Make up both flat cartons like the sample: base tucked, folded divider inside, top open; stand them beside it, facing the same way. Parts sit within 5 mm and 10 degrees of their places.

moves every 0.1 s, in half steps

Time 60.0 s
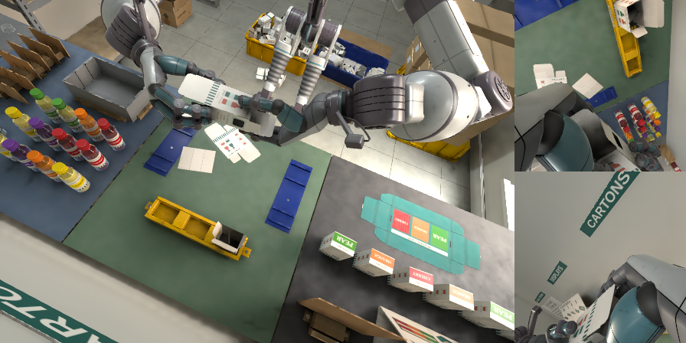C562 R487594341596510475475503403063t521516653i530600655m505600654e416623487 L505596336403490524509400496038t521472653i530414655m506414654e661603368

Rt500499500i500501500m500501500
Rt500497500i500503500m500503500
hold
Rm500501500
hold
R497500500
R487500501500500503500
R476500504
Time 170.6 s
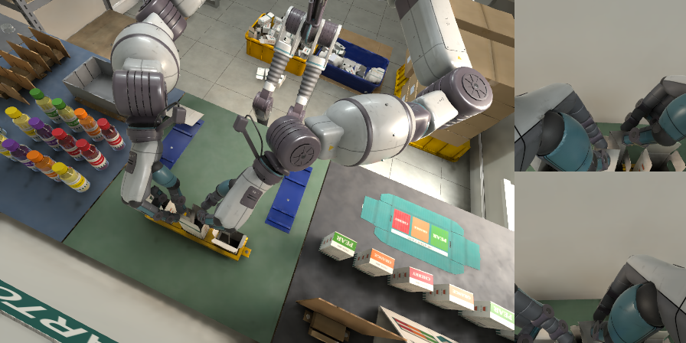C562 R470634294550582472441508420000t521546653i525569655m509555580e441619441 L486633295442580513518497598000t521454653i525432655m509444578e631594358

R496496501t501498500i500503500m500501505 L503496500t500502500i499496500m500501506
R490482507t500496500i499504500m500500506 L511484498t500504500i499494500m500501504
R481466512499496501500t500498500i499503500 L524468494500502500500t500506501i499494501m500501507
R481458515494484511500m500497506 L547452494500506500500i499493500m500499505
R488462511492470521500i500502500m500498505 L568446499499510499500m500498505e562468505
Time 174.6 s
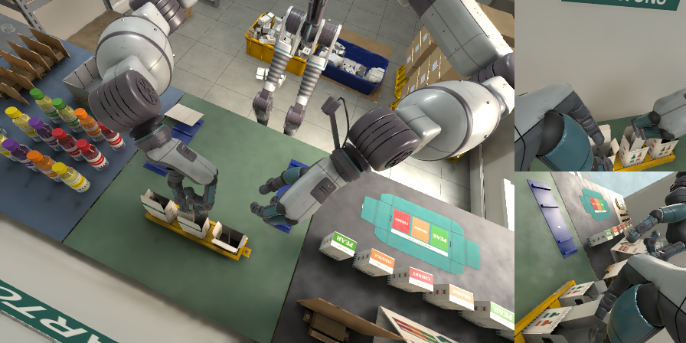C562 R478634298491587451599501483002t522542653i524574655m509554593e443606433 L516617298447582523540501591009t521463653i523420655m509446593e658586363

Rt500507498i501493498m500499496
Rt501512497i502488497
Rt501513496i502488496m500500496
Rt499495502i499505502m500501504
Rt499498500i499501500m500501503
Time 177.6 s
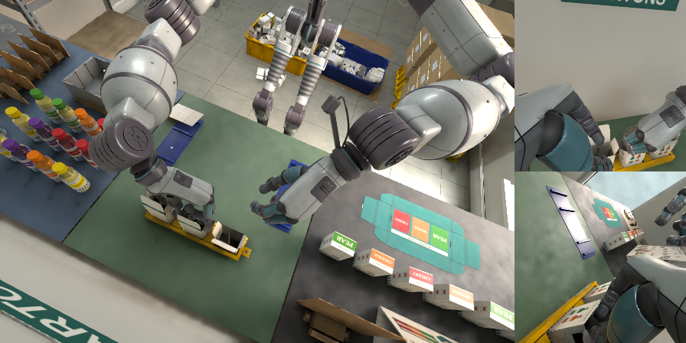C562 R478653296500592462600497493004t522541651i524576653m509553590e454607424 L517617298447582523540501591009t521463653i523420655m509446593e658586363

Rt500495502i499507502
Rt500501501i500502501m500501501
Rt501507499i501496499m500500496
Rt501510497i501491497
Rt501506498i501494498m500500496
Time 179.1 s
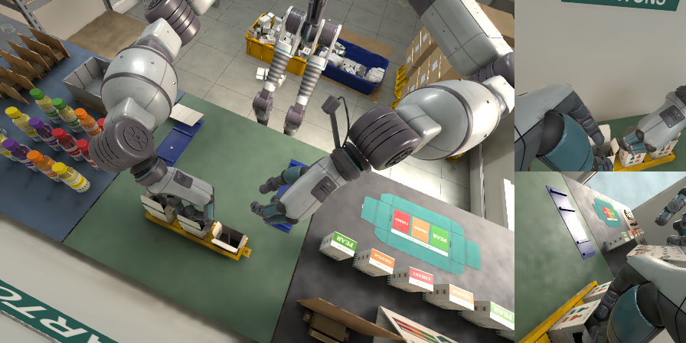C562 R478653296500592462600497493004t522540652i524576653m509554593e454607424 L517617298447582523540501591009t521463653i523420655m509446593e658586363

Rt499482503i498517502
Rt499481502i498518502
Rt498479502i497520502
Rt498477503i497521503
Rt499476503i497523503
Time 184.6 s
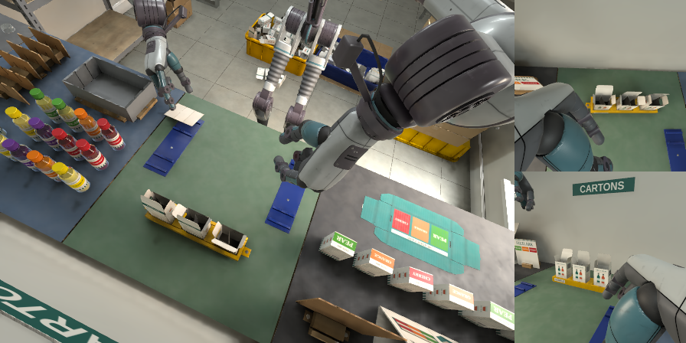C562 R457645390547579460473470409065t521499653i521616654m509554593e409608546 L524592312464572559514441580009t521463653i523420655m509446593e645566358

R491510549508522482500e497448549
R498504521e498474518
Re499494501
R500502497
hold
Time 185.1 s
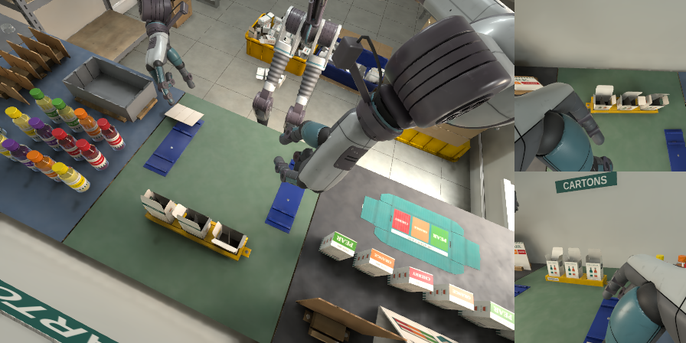C562 R456646396549576458462475411065t521499653i521616654m509554593e409601552 L524592312464572559514441580009t521463653i523420655m509446593e645566358

hold
L501498501
L501498501
hold
hold
R501500499501502499500t500503500i500497500
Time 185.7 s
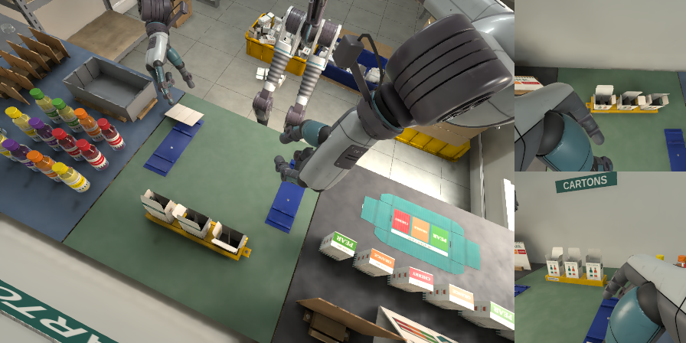C562 R456646396549576458462475411065t521499653i521616654m509554593e409601552 L524592312464572559514441580009t521463653i523420655m509446593e645566358

R504500496503504500500t500504501i500496501
Rt500502500i500498500
R501500499t500501500
hold
hold
R500500500499500499500
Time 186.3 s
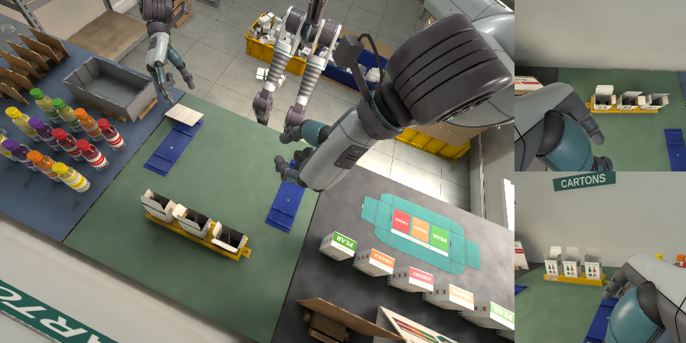C562 R457646395548577458461476411061t521502653i521613654m509554593e409603552 L524592312464572559514441580009t521463653i523420655m509446593e645566358

hold
hold
R501498499
hold
hold
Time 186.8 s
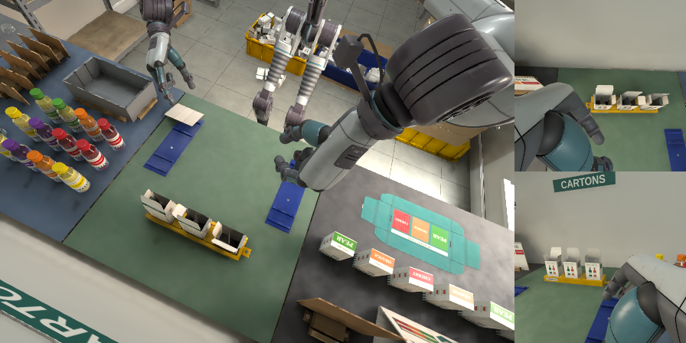C562 R457646395549576458460476411061t521502653i521613654m509554593e409604552 L524592312464572559514441580009t521463653i523420655m509446593e645566358

R498534504500498500500
R497566508
R495586510
R496580507
R497570503
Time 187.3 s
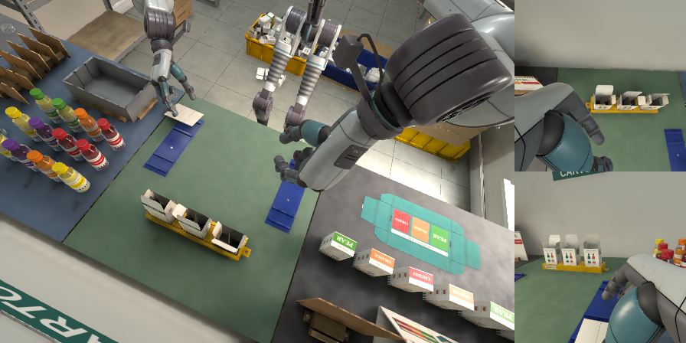C562 R456662397549576458461476411061t521502653i521613654m509554593e412610553 L524592312464572559514441580009t521463653i523420655m509446593e645566358

R500556503
R500542500 L500500500
R500530500
R500516500
R499510501t499502500i500498500
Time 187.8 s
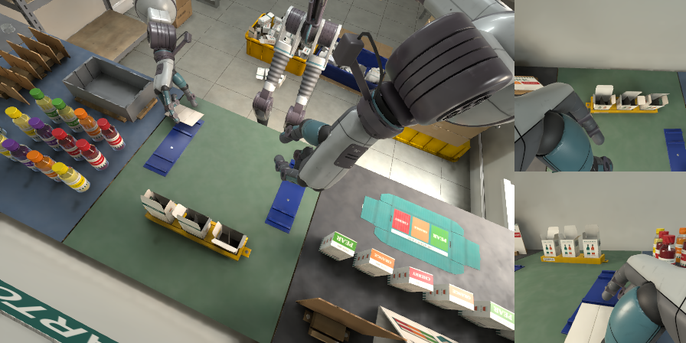C562 R456670397550576458461476411060t524504653i521613654m509554593e414614553 L524591312464572559514441580009t521463653i523420655m509446593e645566358

Rt497504500i500494500
Rt497507500i500491500
Rt497510500i500489500
Rt497512500i500489500
Rt497511500i500489500
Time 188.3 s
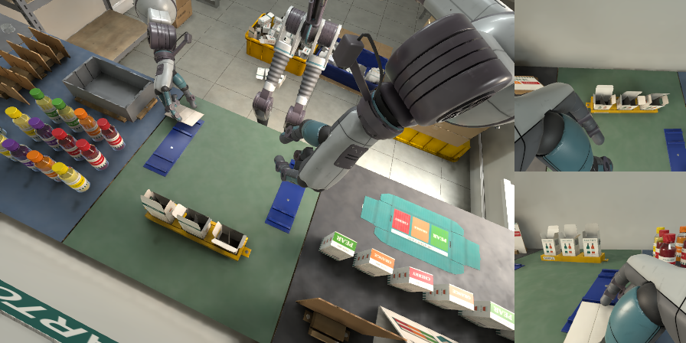C562 R456670397550576459461477411043t525513654i521600654m509554593e414614553 L524592312464572559514441580009t521463653i523420655m509446593e645566358

Rt497510500i500495500
Rt497499500i500499500
Rt497502500i500496500m500500498
Rm500499496
Rt498503500i501494500
Rt498503499m500500496
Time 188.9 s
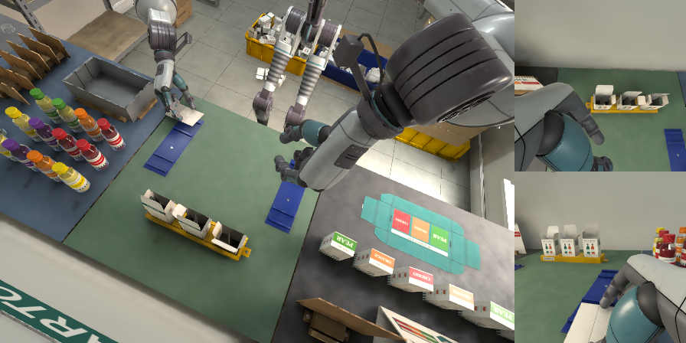C562 R456670397549576458461476411038t524517654i521596655m509553590e414615553 L524591312464572559514441580009t521463653i523420655m509446593e645566358

Rm500500496
Rm500500496
Ri500495499m500500497
hold
Rm500501498
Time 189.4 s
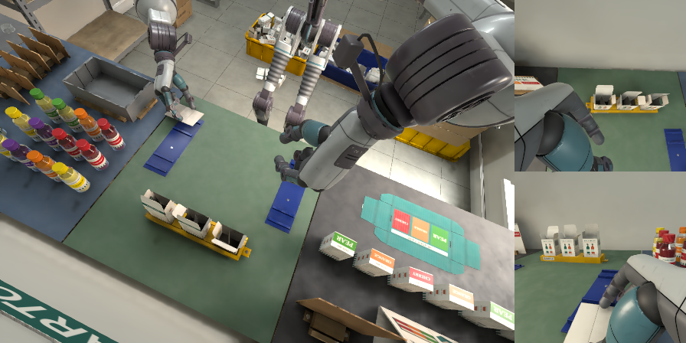C562 R456671397549576458461476411038t524516653i521596655m509554585e414615553 L524591312464572559514441580009t521463653i523420655m509446593e645566358

R500500500
R500492500
R500480500
R500464500
R500450500
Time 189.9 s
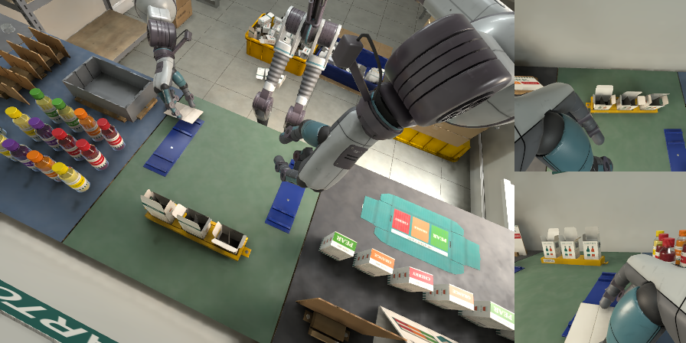C562 R456667397549576458461476411039t522516653i521595654m509555583e413613553 L524592312464572559514441580009t521463653i523420655m509446593e645566358

R503428494
R509410486496500501500
R522404465489500505500e495504477
R537410443483500508500e507552458
R550420422476498509500
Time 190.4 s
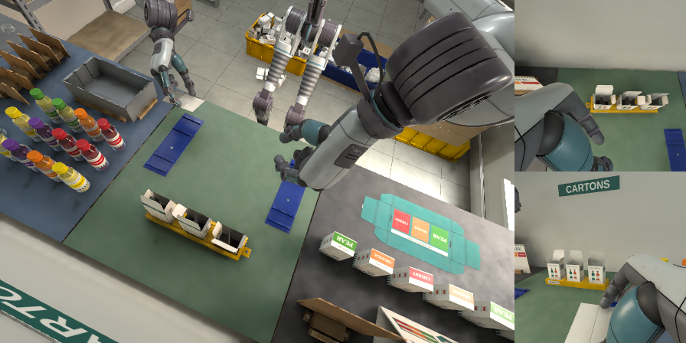C562 R460645390547575453462469413039t522516653i521595654m509555583e412613549 L524591312464572559514441580009t521463653i523420655m509446593e645566358

R555434413471500510500
R558440407470500512500
R558442407470500512500
R559440408470500512500
R559444408470502512500
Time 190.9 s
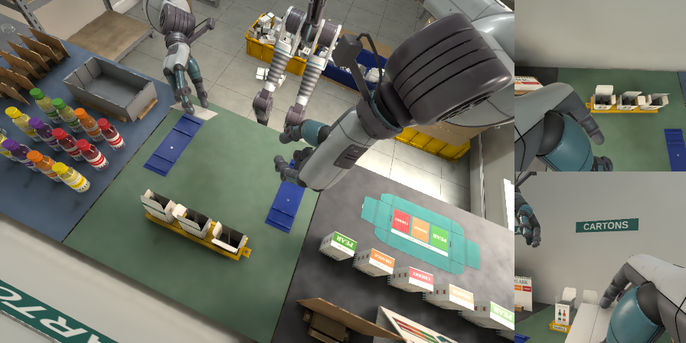C562 R475629366540565436467445423039t522516653i521595654m509555583e423641525 L524591312464572559514441580009t521463653i523420655m509446593e645566358

R558444407468502513500e566580392
R558444407468500513500
R558444407470500512500
R556446411471500510500 L493502501
R550452422473500509500 L466504505
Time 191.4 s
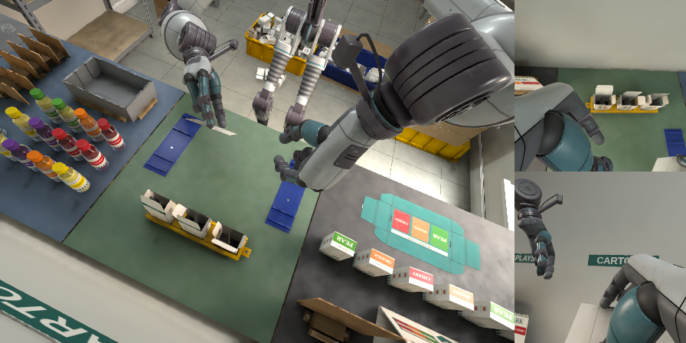C562 R489615344535552422474426439039t522516653i521595654m509555583e440657496 L523592312464572559514441580009t521463653i523420655m509446593e644566358

R540462438477500508500 L433504508499500501500e452496490
R521480464 L419506510e440494488
R503494489496502501500 L429504509e449494493
L459502506499498501500
R500502503 L487500504
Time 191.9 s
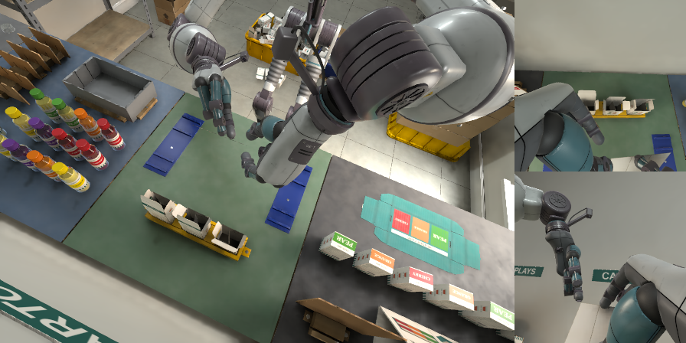C562 R495608333532544416477417449039t522516653i521595654m509555583e448660487 L507593314464572559514442580009t521463653i523420655m509446593e632565355

hold
hold
hold
hold
R496500501 L497500500
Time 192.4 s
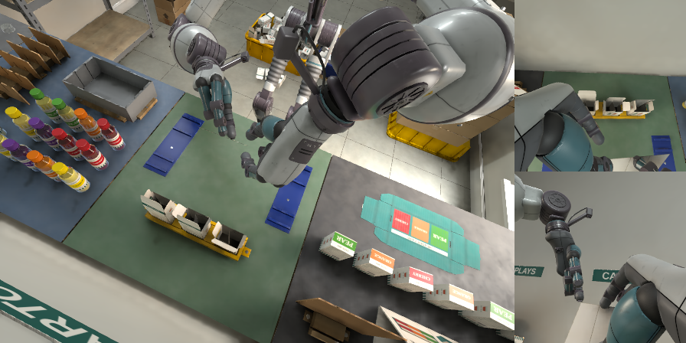C562 R495608333532544416477417449039t522516653i521595654m509555583e448661487 L508593314463572558514442580009t521463653i523420655m509446593e633565355

L497502500
hold
hold
hold
L491518520501494499500
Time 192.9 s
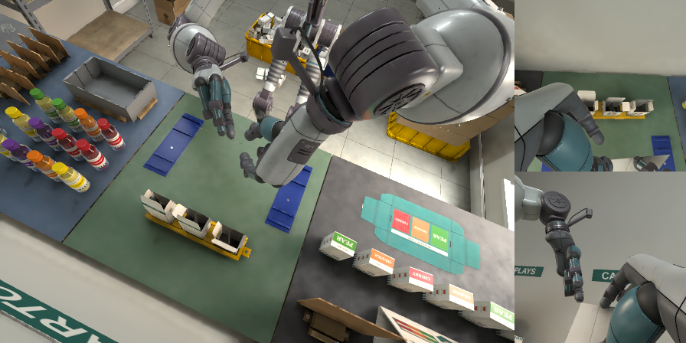C562 R495608333532544416477417449039t522516653i521595654m509555583e448660487 L507593314463572558514442580009t521463653i523420655m509446593e632565355

L482538536503488497500
L479546539501490499500
L484534526
L491520514
hold
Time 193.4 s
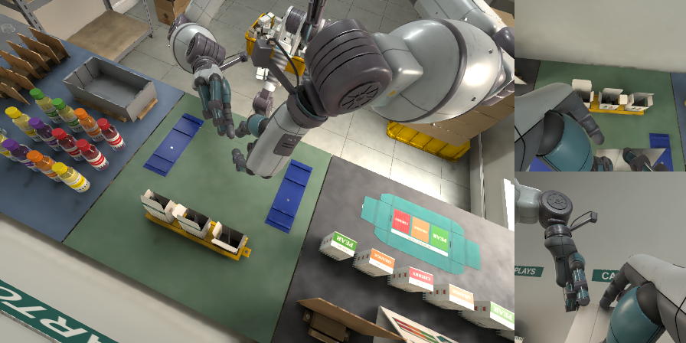C562 R495608333532544416477417449039t522516653i521595654m509555583e448660487 L503601321460572557509441580009t521463653i523420655m509446593e633569355

hold
Lt500498500i500501500
Lt500495500i500504500
hold
Lt500495500i501504500
Lt500496500i501504500
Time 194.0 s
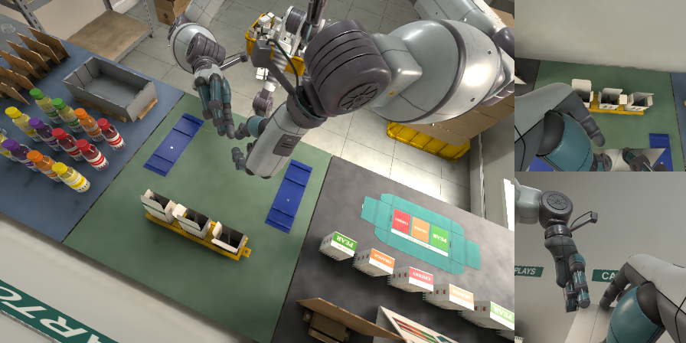C562 R495608333532544416477417449039t522516653i521595654m509555583e448660487 L503601321460572557509441580003t521459653i524424655m509446593e633569355

Lt500496500i501504500
Lt500496500i500504500
Lt500496500i500504500
Lt500496500i500504500
Lt500495500i501504500
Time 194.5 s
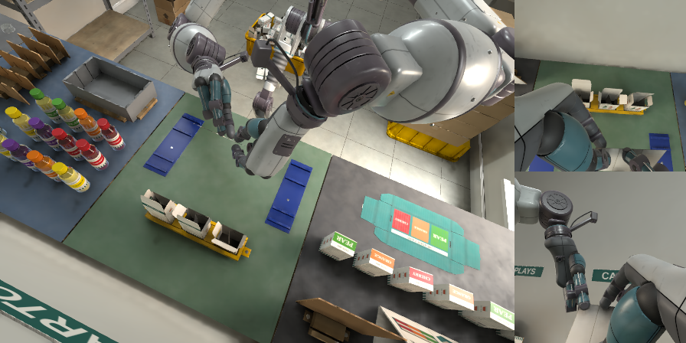C562 R495608333532544416477417449039t522516653i521595654m509555583e448660487 L503601321460572557509441580000t522453653i524429655m509446593e633569355

Li501505500
Lt499500499i500503500
Lt500497498i500503498m500500499
Lt501493497i501506497m500500496
Lt501490497i501507497
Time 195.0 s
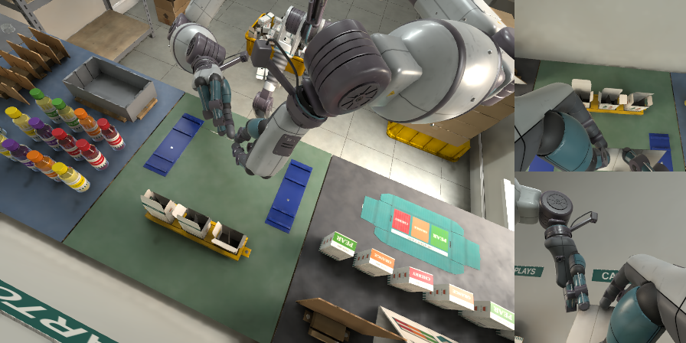C562 R495608333532544416477417449039t522516653i521595654m509555583e448660487 L503601321460572557509441580000t521451653i525433655m509446592e633569355

L500500500m500500496
Lm500500496
Lt501493498m500500496
Lm500500496
L501500499m500500496
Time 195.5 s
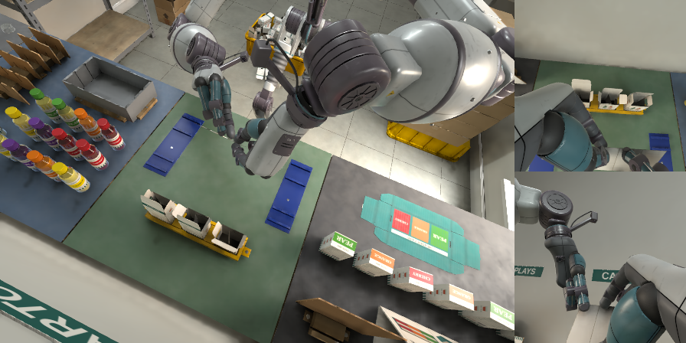C562 R495608333532544416477417449039t522516653i521595654m509555583e448660487 L503601321460572557509441580000t521449653i525433654m509446585e633569355

hold
Lm500500496
L503498500
hold
Lm500499498
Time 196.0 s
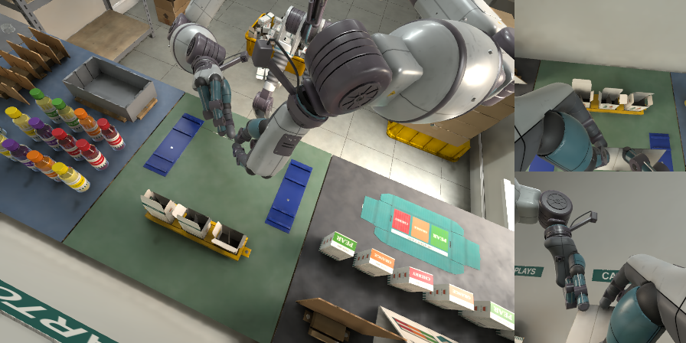C562 R495608333532544416477417449039t522516653i521595654m509555583e448660487 L503601321460572557509441580000t521449653i525433654m509445580e633569355

Ri501497500
Rt499500500i500502500m500500504
Rt500496500i500508500m500500508
Rt499494500i499510500m500500509
R500500500t500495500
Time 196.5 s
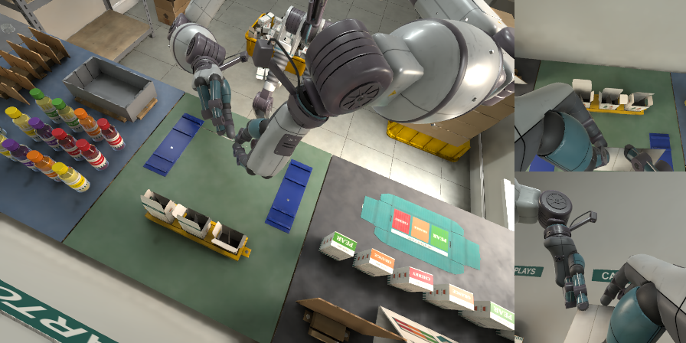C562 R495608333532544416477417449046t521512653i521603655m509554591e448660487 L503601321460572557509441580000t521449653i525433654m509444579e633569355

Ri500504500
hold
hold
R497498508
R494490520
R488484534 L500500500
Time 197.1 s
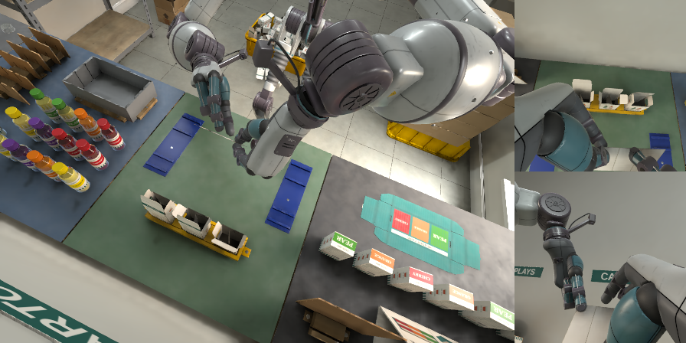C562 R494608335532544416477417449049t522511653i521606655m509554593e447660488 L503601321460572557509441580000t521449653i525433654m509444579e633569355

R485476542
R475480540506500497500t500505500i500496500 L497502500497500500500
R458486528514502492500t500509500i500493500 L491506503491500503500
R444492517523506489500t500512500i500490500e440450515 L487510504486500505500t502492498
R442494511527506488500t500512500i500489500 L487510504484502507500
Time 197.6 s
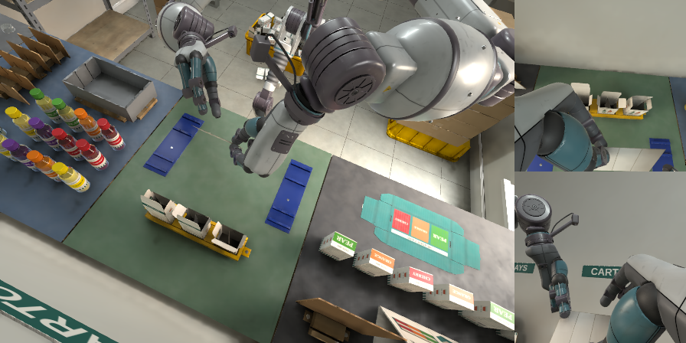C562 R484604343532551420471425440036t522520653i521598655m509554593e437654495 L502603321459575552510447584000t521449653i525433654m509444579e634570355

R444494511527506488500t500510500i501489500 L487508504483502508500
R443494512526506487500t500509500i501489500 L489508505483502508500e513500502
R443494512526506487500t500508500i501489500 L487510507484500507500
R443494512527506488500t500509500i501490500 L489508505484500507500
R446496510527506488500t500507500i501495500 L487510504484502507500
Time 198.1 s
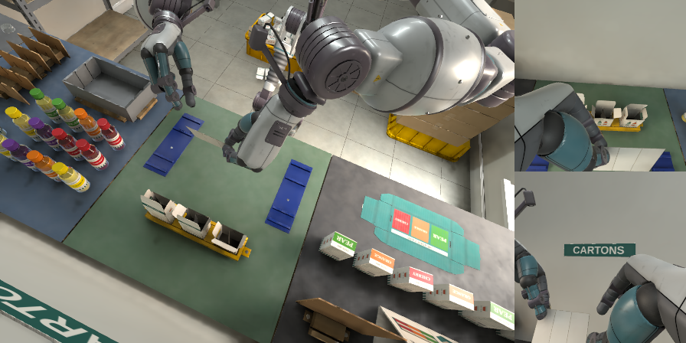C562 R470603347535564432460445427014t521533653i523581655m509554593e424640497 L498605322455579541514461591000t522449653i525433655m509444579e637571356

R450496506527506488500t500503500i500497500 L487512504484502507500
R458496499527506488500t500498500 L487512504484502507500
R466494493527506488500t500502499i500495499m500500499 L487510504483502508500
R476498489527506488500t500501500i500499500m499500500 L487508504483502508500
R485498484527506488500t500501500i500499500 L489510505484500507500
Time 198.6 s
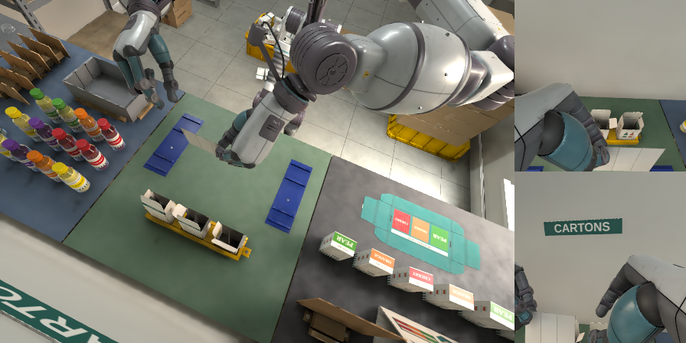C562 R461603347540575447451468419010t522536653i523578654m508554592e418629493 L495607322451582530518476595000t522449653i525433655m509444579e639573356

R491498478527506488500t500503499i500497499m500500499 L489510505486500508500
R495496474527506488500t500500501i500501500m500500501 L487510504486500508500e507506502
R499498473527506488500t500501500i500499500m501500500 L487510504484502507500
R504498472524506488500t500503500i500497500m500500498 L487508504483502508500
R505500473523506489500t500501500i500502501m500500501 L490510504487502507500
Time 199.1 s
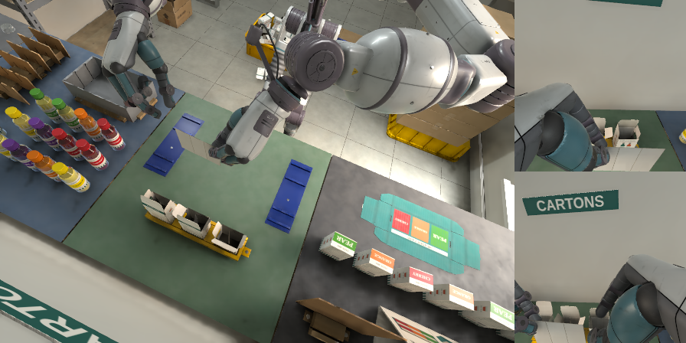C562 R461602341547580463445494417007t522538653i524576654m509554591e419623478 L491610323446582519520490598000t522449653i525433655m509444579e640576357

R505500476522506491500t500499500m500500501
R502498479519504493500e505474459
R501498483514504495500t500499500e504478466
R500500489510502496500e504486477
R503502494
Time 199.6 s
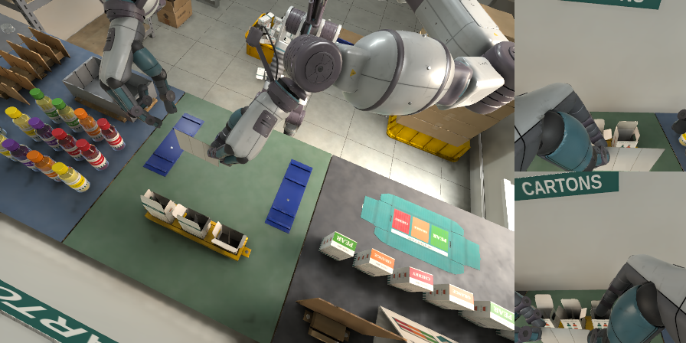C562 R462603337550582472442508419010t521537653i524579655m509554593e421618468 L491610323446582518520492598000t522449653i525433655m509444579e640577357

hold
hold
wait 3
R503500500
hold
hold
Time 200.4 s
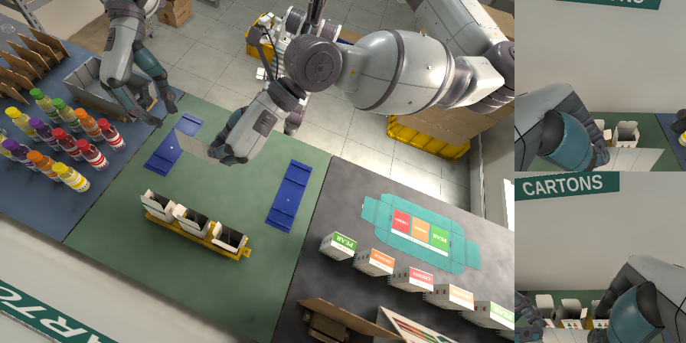C562 R462602337550582472442508419010t521537653i524579655m509554593e421618467 L491610323445582518520492598000t522449653i525433655m509444579e640577357

hold
R511520495503504497500
R524540488503508494500
R529548487502508496500
R522536488
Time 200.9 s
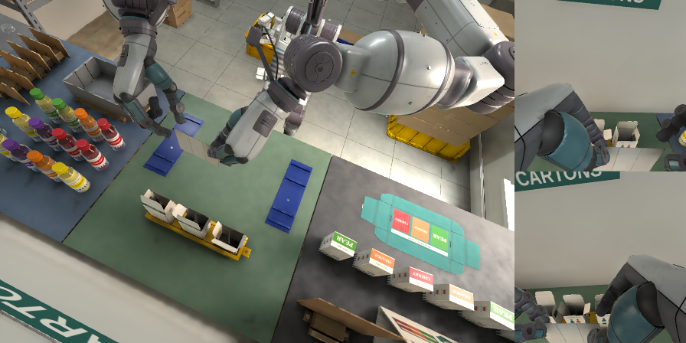C562 R466610335551581471439510422010t521537653i524579655m509554593e424621467 L491610323445582518520492598000t522449653i525433655m509444579e640577357

R513518493
hold
hold
Rt500501500i500497499
Rt500505500i501494500
Ri500494500
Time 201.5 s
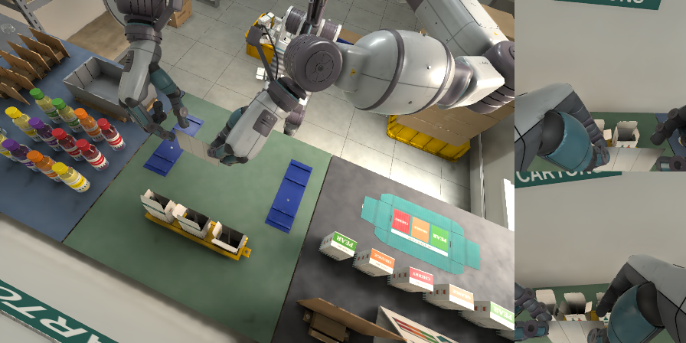C562 R467611334551581471439510422008t522538653i524577655m509554593e425622466 L491610323445582518520492598000t522449653i525433655m509444579e640577357

Lt503493497
Rt500504500i501494500
Ri501494500
Rt500504500i501494500
Rt500504500i501494500
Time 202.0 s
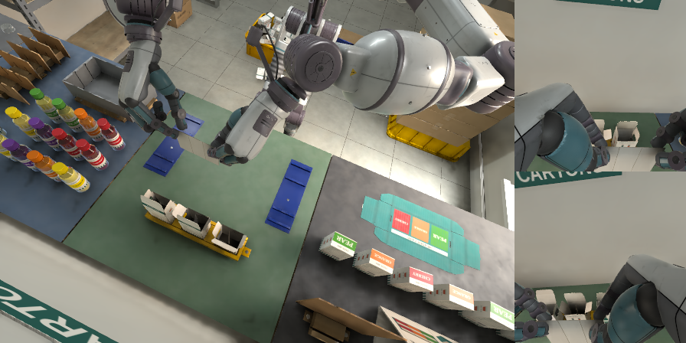C562 R467611334551581471439510422000t522544653i525569655m509554593e425622466 L491610323445582518520492598000t522449652i525433654m509444579e640577357

Rt499504500i500496500
Rt499504500
Rt500504500
Rt500501500i500496499
Rt501505498i501493498m500500498
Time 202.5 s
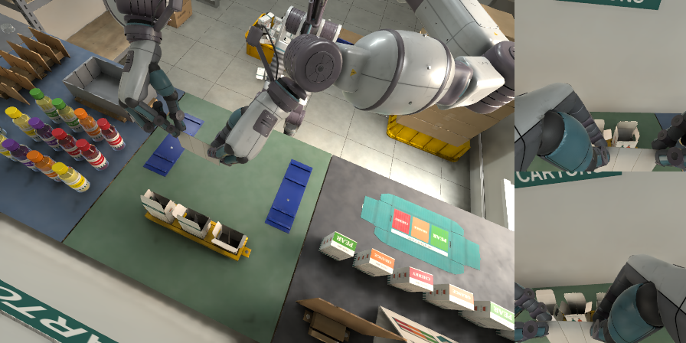C562 R467611334551581471439510422000t521547654i525565655m509554593e425622466 L491610323445582518520492598000t522449652i525433654m509444579e640577357

Rt501508497i502490497m500499496
R499502499t501510496i502490496 L499500501
R488506490t501511497i502490497m500500496 L492506500
R477512478500498500500t501510497m500500496 L482512498499498501500
R471514472m500500496 L475516496
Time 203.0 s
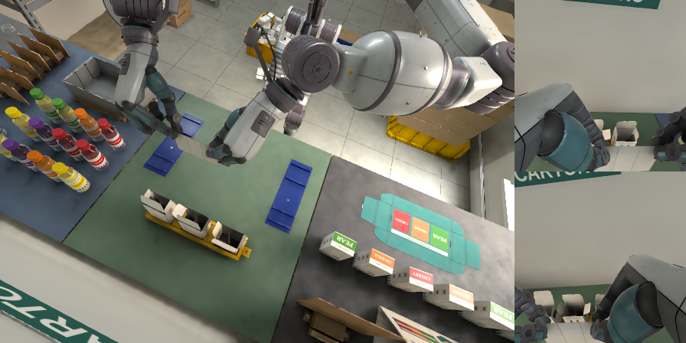C562 R466611333551581471439510422000t521548653i526564655m509554588e425622466 L490611323445582518520492598000t522449652i525433654m509444579e639577357

R471514472i501489496m500500496 L472516496
R474514472499500501500 L470514498
R478514474m500500496 L470514501499498501500
R481514474499498501500 L469512499e472504496
R482514473t503509497m500500496 L466514496e469502496
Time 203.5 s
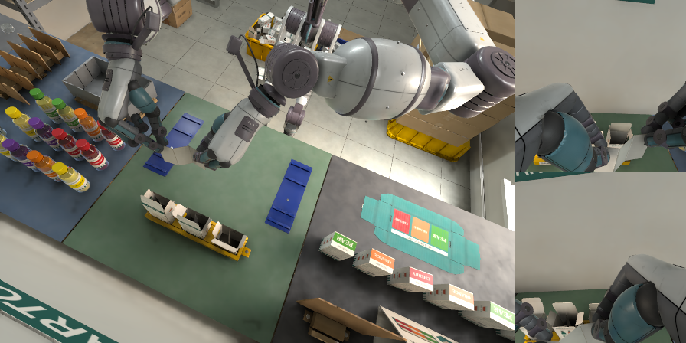C562 R458616325551581472440510420000t520549653i525564655m509554582e426622463 L482615322444582517519493598000t522449652i525433654m509444579e632580356

R482514473499500501500 L465512492e466502496
R482514475 L463516493499498501500e465508498
R485512476499500501500m500502499 L465514489
R487510474 L465512486
R489512474 L467512482
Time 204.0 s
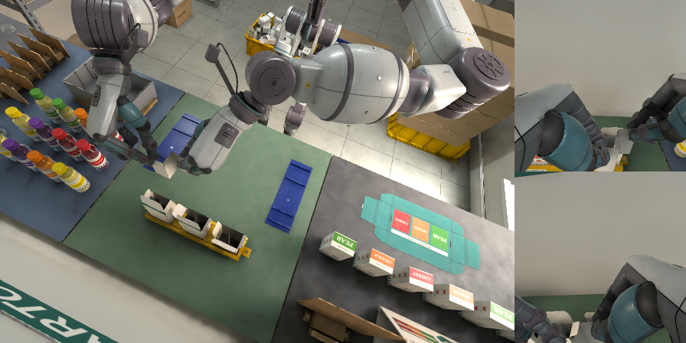C562 R454619318551581472441509420000t521548653i525564655m509556579e428621459 L473618320444581516518494598000t522449652i525433654m509444579e623581355

R491512476499500501500 L467512479
R491510476 L467510476
R491510476 L470510474499498501500
R491506473e505488482 L477508472e473500501
R490508471 L484508471e480496499
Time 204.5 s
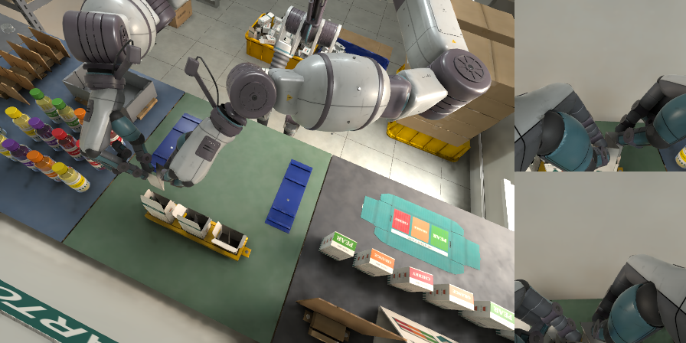C562 R452622312550582471441508420000t521548653i525564655m509556579e430620455 L465621313444581515518494598000t522449652i525433654m509444579e614583355

R487504471 L488504470
R487506474 L490506471
R489504477 L488502476
R492504483 L491502481
R495500491t504509498i502490497 L496502490
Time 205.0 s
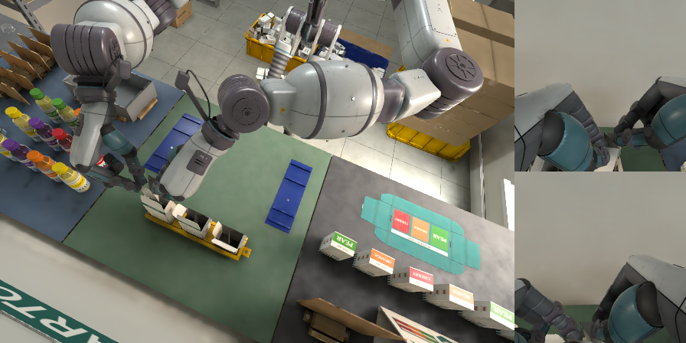C562 R449623305550582471441508420000t521548653i525564655m509556579e433618450 L462622307443581515518494598000t522449652i525433654m509444579e610583355

R497498497
hold
R500500500
hold
R499504499 L499504499
